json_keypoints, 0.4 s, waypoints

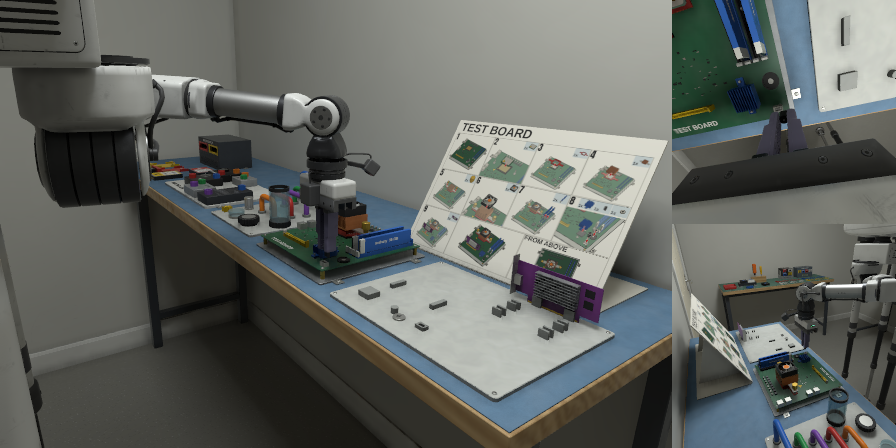R 609 86 64, 0 0 -100, 0 -100 0, 11. Base. Camera 147 -606 353, 55 79 -29, 82 -57 1
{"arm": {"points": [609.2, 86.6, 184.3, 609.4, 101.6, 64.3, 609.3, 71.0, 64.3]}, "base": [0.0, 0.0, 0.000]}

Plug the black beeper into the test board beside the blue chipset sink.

{"arm": {"points": [609.2, 95.7, 179.1, 609.3, 105.7, 59.1, 609.3, 85.7, 59.1]}, "base": [0.0, -0.1, 0.000]}
